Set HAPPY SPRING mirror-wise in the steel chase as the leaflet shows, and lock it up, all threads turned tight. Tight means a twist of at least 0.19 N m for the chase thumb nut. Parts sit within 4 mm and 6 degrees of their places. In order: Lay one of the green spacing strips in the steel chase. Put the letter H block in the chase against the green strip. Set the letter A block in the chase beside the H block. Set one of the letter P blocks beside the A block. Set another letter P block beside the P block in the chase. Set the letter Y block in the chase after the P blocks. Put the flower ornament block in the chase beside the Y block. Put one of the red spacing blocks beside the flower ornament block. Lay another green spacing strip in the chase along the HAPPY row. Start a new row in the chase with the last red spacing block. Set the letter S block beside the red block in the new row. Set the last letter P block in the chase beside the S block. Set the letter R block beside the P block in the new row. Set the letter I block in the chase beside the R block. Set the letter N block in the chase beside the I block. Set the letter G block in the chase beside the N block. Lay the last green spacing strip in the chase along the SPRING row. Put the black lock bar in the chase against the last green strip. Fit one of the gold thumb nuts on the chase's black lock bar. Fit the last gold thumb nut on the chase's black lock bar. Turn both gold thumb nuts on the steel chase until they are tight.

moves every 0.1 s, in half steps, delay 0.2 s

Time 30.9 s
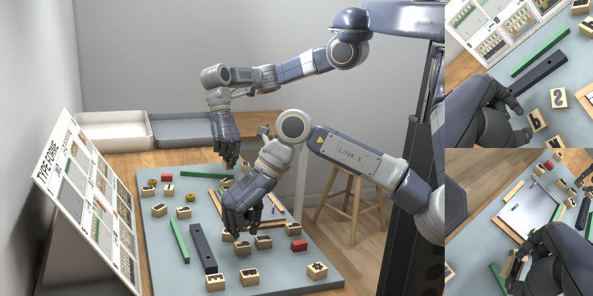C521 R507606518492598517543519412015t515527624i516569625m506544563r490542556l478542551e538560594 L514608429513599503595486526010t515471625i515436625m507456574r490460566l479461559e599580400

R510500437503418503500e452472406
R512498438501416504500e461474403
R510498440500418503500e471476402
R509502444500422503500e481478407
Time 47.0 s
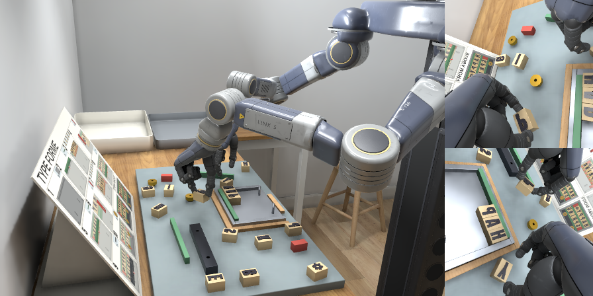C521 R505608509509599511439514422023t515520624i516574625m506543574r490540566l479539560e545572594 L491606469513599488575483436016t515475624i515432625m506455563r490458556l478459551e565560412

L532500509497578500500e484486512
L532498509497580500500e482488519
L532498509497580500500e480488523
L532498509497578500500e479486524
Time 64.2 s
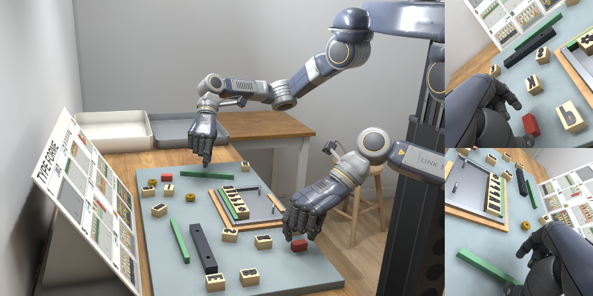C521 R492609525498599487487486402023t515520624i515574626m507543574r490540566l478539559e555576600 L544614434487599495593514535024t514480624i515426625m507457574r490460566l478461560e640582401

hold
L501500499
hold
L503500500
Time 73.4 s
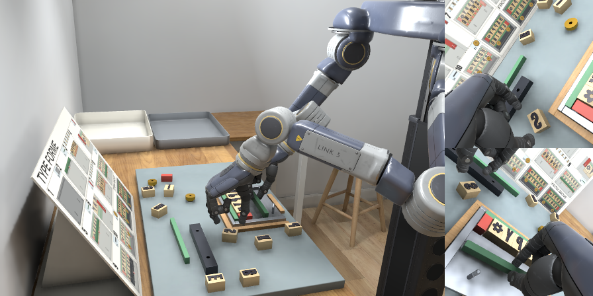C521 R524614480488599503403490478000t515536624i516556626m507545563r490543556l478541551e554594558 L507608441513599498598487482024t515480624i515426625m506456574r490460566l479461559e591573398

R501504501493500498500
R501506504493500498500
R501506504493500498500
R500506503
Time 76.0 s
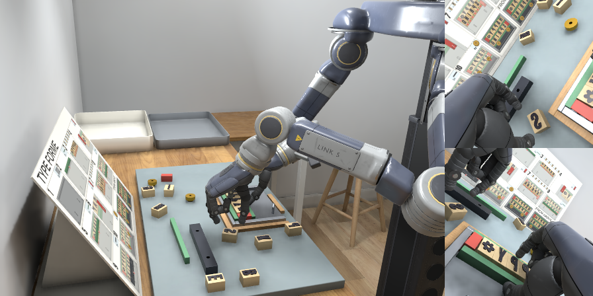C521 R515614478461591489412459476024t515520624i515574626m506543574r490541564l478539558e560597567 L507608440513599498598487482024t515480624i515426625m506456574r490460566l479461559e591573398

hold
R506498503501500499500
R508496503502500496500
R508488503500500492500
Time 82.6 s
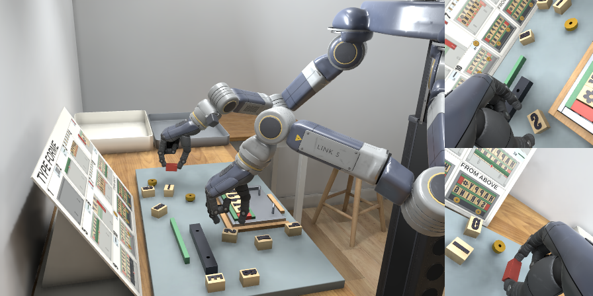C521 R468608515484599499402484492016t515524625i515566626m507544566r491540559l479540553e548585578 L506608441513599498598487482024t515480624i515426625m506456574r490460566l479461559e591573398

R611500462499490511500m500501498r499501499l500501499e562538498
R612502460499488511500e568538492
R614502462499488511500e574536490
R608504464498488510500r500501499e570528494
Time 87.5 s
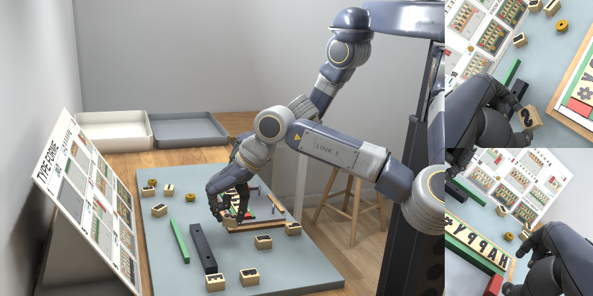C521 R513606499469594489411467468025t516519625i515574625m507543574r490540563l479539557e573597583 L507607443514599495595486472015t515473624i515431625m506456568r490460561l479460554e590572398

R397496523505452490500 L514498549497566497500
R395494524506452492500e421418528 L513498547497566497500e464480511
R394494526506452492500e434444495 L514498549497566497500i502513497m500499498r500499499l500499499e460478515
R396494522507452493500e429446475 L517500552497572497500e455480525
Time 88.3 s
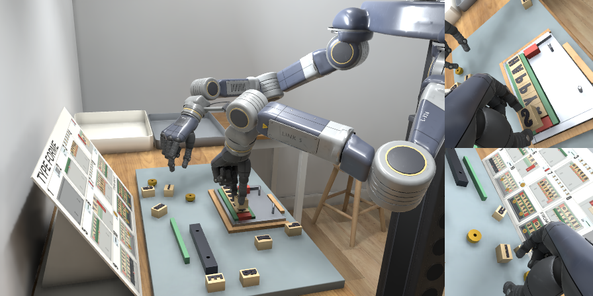C521 R470606508493599487450485415024t515520624i515574625m507543574r490540566l479539560e540567592 L512606463505598479525479406016t515474624i515431625m506455563r490458556l478459551e574564404

L521498553496580501500
L521498553496580501500
R503498500500500500500 L518500553494578503500e458474554
L517500552496578504500e460472555
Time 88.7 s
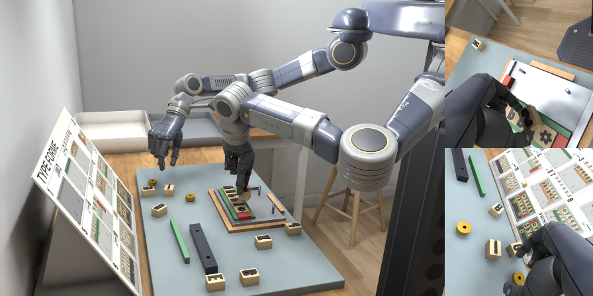C521 R465606509494599487458486410024t515520624i515574625m507543574r490540566l479539560e536564589 L515606475491597476467474409016t515474624i515431625m506455563r490458556l478459551e564560414

L519500551498578504500e466478555
R504500499 L517502546498572504500
L515504538498560504500
L511506527500542503500
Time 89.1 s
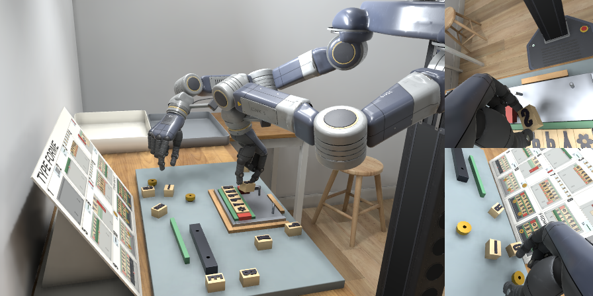C521 R465606509494599487458486410024t515520624i515574625m507543574r490540566l479539560e536564589 L518606486478596481427471439016t515474624i515431625m506455563r490458556l478459551e555555425

L508504515499526501500
L504502504
hold
hold
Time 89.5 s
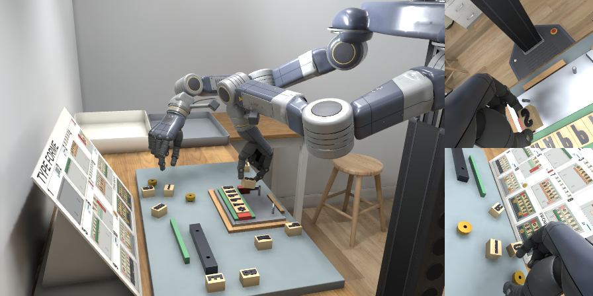C521 R465606509494599487458486410024t515520624i515574625m507543574r490540566l479539560e536564589 L520607494470595491409468474016t515473624i515431625m506455563r490458556l478459551e552553433

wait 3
R503496497 L503498497
R504496496
L503500497
L503500497
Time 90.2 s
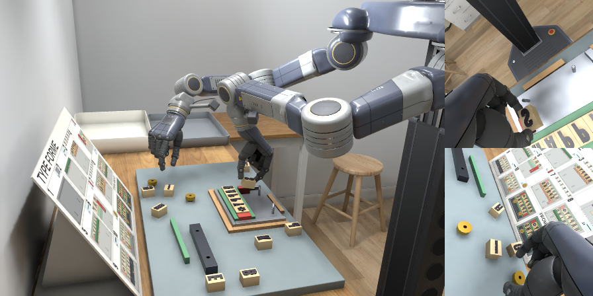C521 R465606509494599487458486410024t515520624i515574625m507543574r490540566l479539560e536564589 L520607494470595491409468475016t515474624i515431625m506455563r490458556l478459551e552553433

hold
L501500499
L500506500
L500514500500498497500
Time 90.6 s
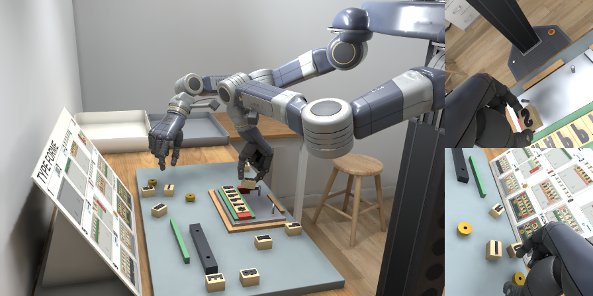C521 R465606509494599487458486410024t515520624i515574625m507543574r490540566l479539560e536564589 L520607494470595491409468475016t515474624i515431625m506455563r490458556l478459551e552553433

L500520500
R501498499 L500520500
L500518500
L501514501
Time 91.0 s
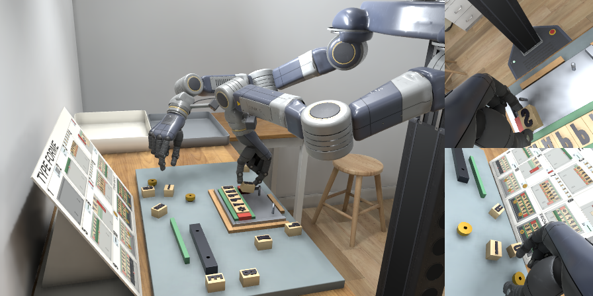C521 R465606509494599487458486410024t515520624i515574625m507543574r490540566l479539560e536564589 L520610494471595491408470474016t515474624i515431625m506455563r490458556l478459551e553555434

L500510503
L500506503
L500502500
L501500499
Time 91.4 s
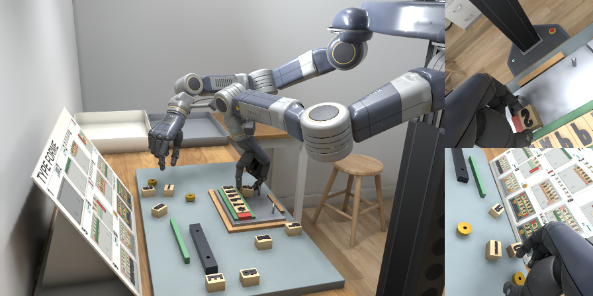C521 R465606509494599487458486410024t515520624i515574625m507543574r490540566l479539560e536564589 L519614495471595491408470474016t515474624i515431625m506455563r490458556l478459551e553556435

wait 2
Lt500491498i501508498
L501498499t500498500i500502500
L503494497t500501500i500499500
L504492499t500503500i500498500
L503488500t500504500i500497500
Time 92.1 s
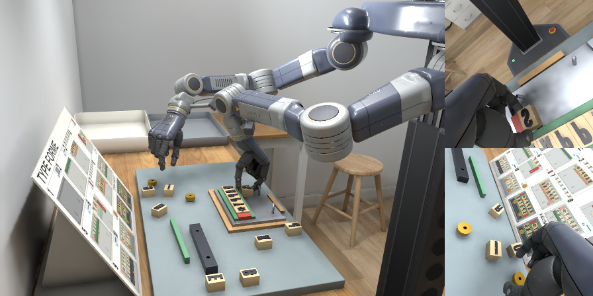C521 R465606509494599487458486410024t515520624i515574625m507543574r490540566l479539560e536564589 L519614495471595491408470474017t515474625i515430626m506455563r490458556l478459551e553556435

L503482500t500504500i500496500
L501474499t500504500i500498500m500501503r500501502l500501501e494482497
R503498497 L504470496m500501507r500501504l501503503
R502498485501502499500 L509478486501500499500m500502507l501502505
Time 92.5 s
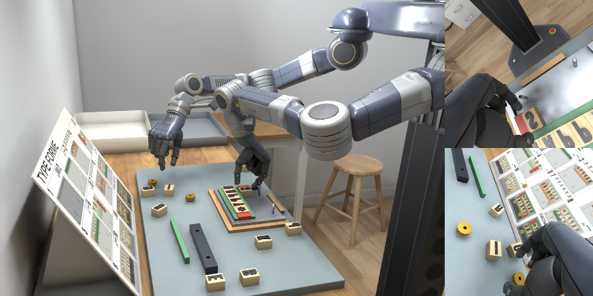C521 R465606509494599487458486410024t515520624i515574625m507543574r490540566l479539560e536564589 L519611495471595491408470474022t515478625i515427626m506455563r490458556l478459551e552555435

R502498466506504497500 L514488474506500495500m500501507r500501506
R500498438512506495500 L527494449511502488500m500500505r500501505
R500498411516508494500e451462431 L538494425515502484500r500501505l500500502
R500498390517510492500e447452405 L546496407519500480500r500500502e544516414
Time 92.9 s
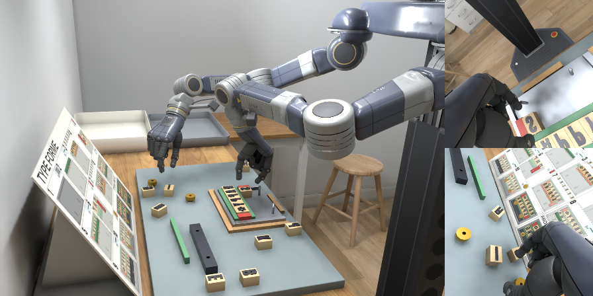C521 R465606505495599489457488411024t515520624i515574625m507543574r490540566l479539560e534563587 L520607493472596493408472473024t515480625i515426625m506457570r490459561l479461555e553554431

R499498382519512491500e451452383 L551498398520500477500m500500501r500500501l500500502e549488405
R499500388518512490500e466460372 L554500395521502476500e551474408
R501504402516510491500e481468374 L553500398521500476500l500500502e555472418
R502506431512508495500 L549502408520500477500e550472433
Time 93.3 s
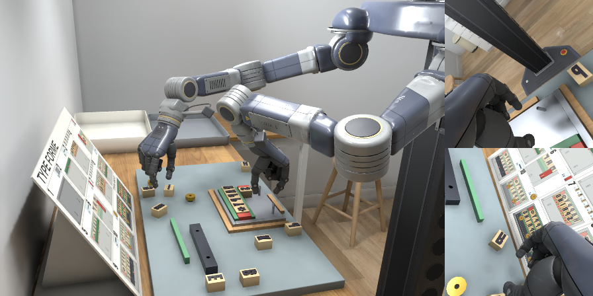C521 R465606481503600504449505414024t515520624i515574625m507543574r490540566l479539560e523554567 L532606471489599508405491472024t515480625i515426625m506457574r490460565l478461558e562556413

R502506460506504497500 L542504419517500480500e539472451
R499504484503502500500 L530506443511498485500e524476470
L517506468505498490500e514488485
L509504486
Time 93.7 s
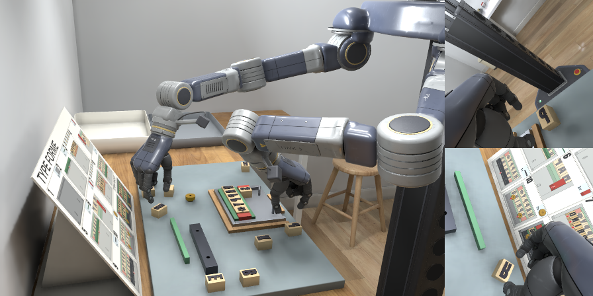C521 R465608467508599512445514417024t515520624i515574625m507543574r490540566l479539560e521549546 L542607452504597522405510472024t515480625i515426625m506457574r490460566l478461559e574550397

R503498503
L501498501500500500500
hold
hold
hold
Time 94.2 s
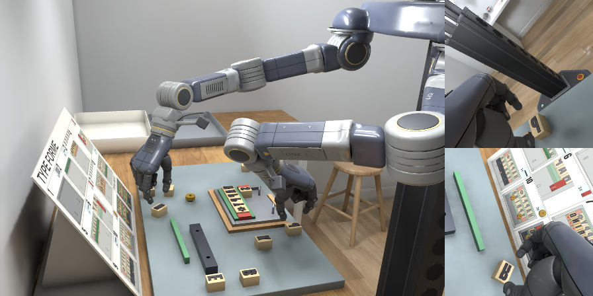C521 R465608467508599512445514418024t515520624i515574625m507543574r490540566l479539560e521549545 L544608450507597524405514471024t515480625i515426625m506457574r490460566l478461559e577548395

R501498504 L503500503
L501500504
hold
R503500503
hold
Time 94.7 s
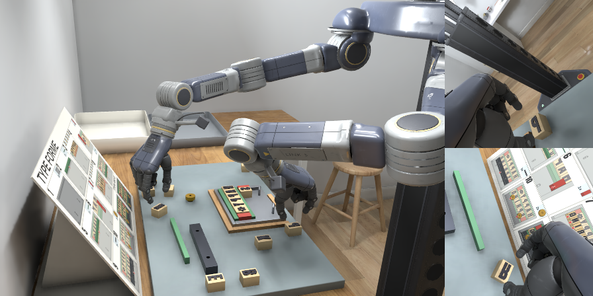C521 R464608467507599512445514418024t515520624i515574625m507543574r490540566l479539560e521549545 L543608450507597524405514471024t515480625i515426625m506457574r490460566l478461559e577548395

hold
L503508503
L503520503
L503528503
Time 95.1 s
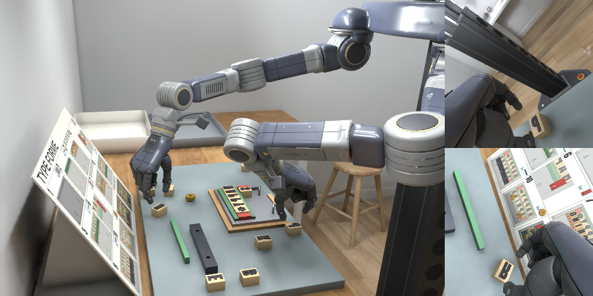C521 R464608468507599512445514418024t515520624i515574625m507543574r490540566l479539560e521549545 L543608450507597524405514471024t515480625i515426625m506457574r490460566l478461559e576548395

L501528501
L501522501
L503516500
L503510500
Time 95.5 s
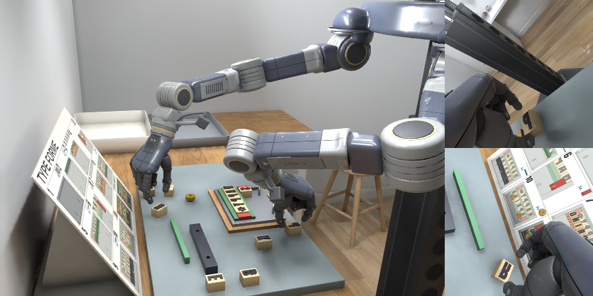C521 R464608468507599512445514418024t515520624i515574625m507543574r490540566l479539560e521549545 L543613450507597524405514471024t515480625i515426625m506457574r490460566l478461559e576552396

hold
L501500501
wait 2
Lt500495500i499504500
Lt500494500i499505500
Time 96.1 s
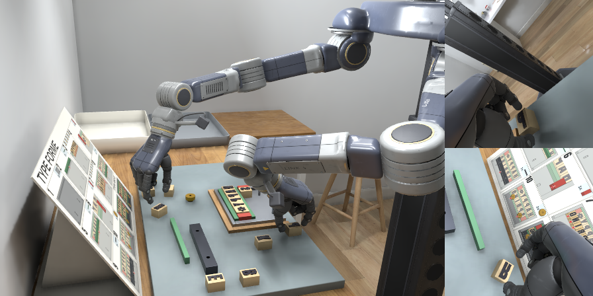C521 R464608468507599512445514418024t515520624i515574625m507543574r490540566l479539560e521549545 L543616450507597524405514471024t515480625i515426625m506457574r490460566l478461559e576553396

Li500505500
Lt500495500i500506500
Lt500499500i500502500
Lt501494498i501507498m500500499l501500499
Lt501489497i502511497m500500497r500500497l501500497
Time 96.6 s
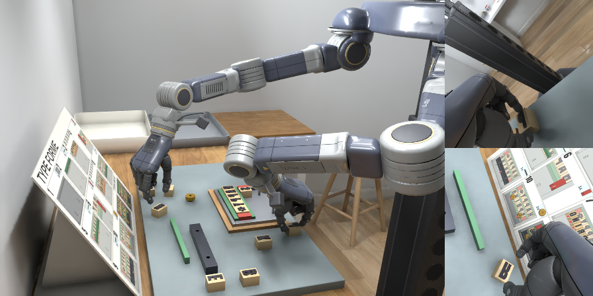C521 R464608468507599512445514418024t515520624i515574625m507543574r490540566l479539560e521549545 L543616450507597524405514471017t515475625i515430626m506457574r490460566l478461559e576553396

Lt501486496i502513496
L501498501m500500497r500500497
L501488501t501487497m500500497r500500497l501499498
L501476501m500500497l501499498e496486498
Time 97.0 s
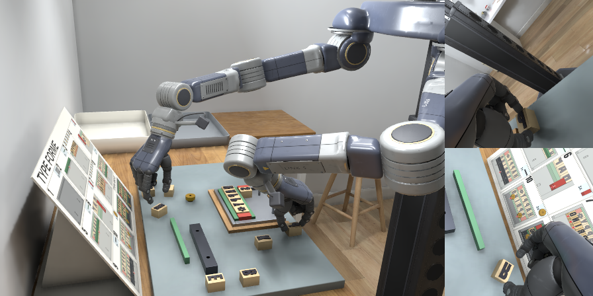C521 R464608468507599512445514418024t515520624i515574625m507543574r490540566l479539560e521549545 L543616450507597524405514471015t515475624i515432625m506457572r490460564l479461558e576553396

L503462503499494499500m500500497r500500497l500499498e497478494
L500452506499486499500e505482490
L495462515501468499500m500500497r500500497l500500498e516494485
L492476521501450499500e531508480
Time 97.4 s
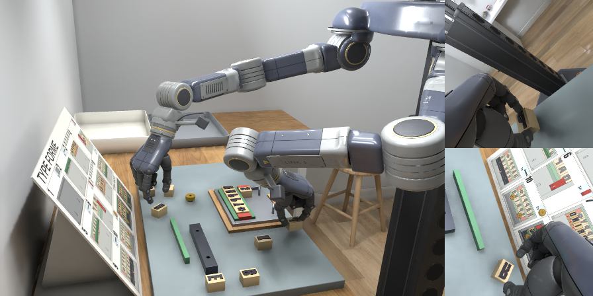C521 R464608468507599512445514418024t515520624i515574625m507543574r490540566l479539560e521549545 L543613450507597524405514471015t515474624i515432625m506457568r491460561l479460555e577550395

L489490526501434499500m500500497r500499498l500499498e545516475
L486496532503424497500e557522473
L485498535503418497500e564526475
L484500536504418499500m500499499r499499499l500499499e568526477
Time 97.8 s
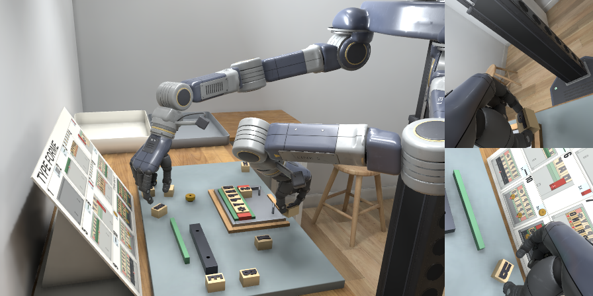C521 R464608468507599512445514418024t515520624i515574625m507543574r490540566l479539560e521549545 L541606454499597525422515439015t515474624i515432625m507457565r491460558l479460553e583551391

L484500536503418500500e568520479
L485500535503418500500e562512482
L485500535504418502500m500499499r500498499e549498486
L485500535503422503500e530484486
